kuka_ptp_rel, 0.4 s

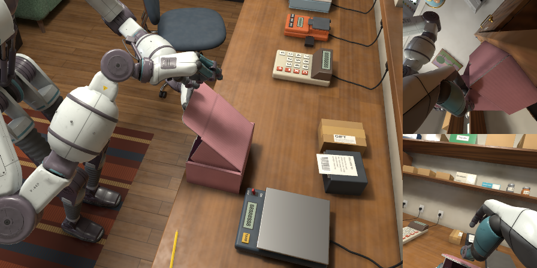R joints 50 35 -40 139 6 -67 62, 615 3 1069, 48 45 -76, 83 5 56, 37, tips 22 19 153, 22 97 155, 9 54 92. L joints 23 37 -32 112 -5 20 -58, 634 71 902, 95 -19 26, 23 97 -11, 0, tips 19 -48 153, 25 -66 154, 9 -56 79. Torso joints 477. Base. Camera 835 -764 1743, -19 63 -75, 96 29 0

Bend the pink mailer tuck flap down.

R: PTP_REL {A1 -9.55, A2 3.49, A3 3.17, A4 0.73, A5 -6.98, A6 17.31, A7 2.85}
R: GRIP(37.0)
R: SET_thumb({thumb_x 0.0, thumb_y 0.2, thumb_z -0.1})
R: SET_index({index_x 0.0, index_y -0.1, index_z 0.0})
